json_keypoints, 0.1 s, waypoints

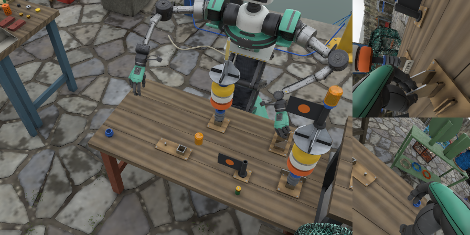R 613 -420 251, 0 0 -100, 100 9 0, 54, tips 15 12 125, 24 81 125, 6 82 126, -10 40 66, -22 39 59. L 449 370 89, 0 56 -83, -100 0 -1, 0, tips 15 -40 124, 24 -54 126, 6 -54 125, -10 -41 58, -21 -41 53. Base. Camera 1692 352 1523, -58 -30 -76, -44 90 -2
{"right": {"points": [612.9, -420.7, 370.9, 576.1, -423.6, 250.9, 649.5, -416.8, 250.9], "thumb": [14.6, 12.3, 124.7], "index": [24.0, 80.6, 125.5], "middle": [5.9, 81.5, 125.6], "ring": [-10.0, 40.2, 65.9], "little": [-21.7, 39.4, 59.4]}, "left": {"points": [448.8, 303.2, 188.6, 439.3, 369.9, 88.8, 459.3, 370.0, 89.0], "thumb": [15.2, -40.3, 123.8], "index": [24.4, -53.5, 125.6], "middle": [5.7, -53.7, 125.2], "ring": [-9.5, -40.8, 57.9], "little": [-21.3, -40.9, 52.7]}, "base": [0.0, 0.0, 0.000]}

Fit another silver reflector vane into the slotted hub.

{"right": {"points": [612.0, -421.1, 371.5, 575.3, -424.0, 251.4, 648.8, -417.1, 251.5], "thumb": [14.6, 12.2, 124.7], "index": [24.0, 80.8, 125.5], "middle": [5.9, 81.6, 125.5], "ring": [-10.2, 39.1, 64.8], "little": [-21.1, 39.6, 58.5]}, "left": {"points": [464.0, 253.2, 274.3, 454.7, 319.9, 174.5, 474.7, 320.0, 174.7], "thumb": [16.1, -52.5, 119.2], "index": [22.1, -45.0, 122.2], "middle": [5.4, -47.4, 122.1], "ring": [-10.5, -41.8, 55.9], "little": [-21.3, -41.9, 50.7]}, "base": [-0.2, -0.4, 0.000]}
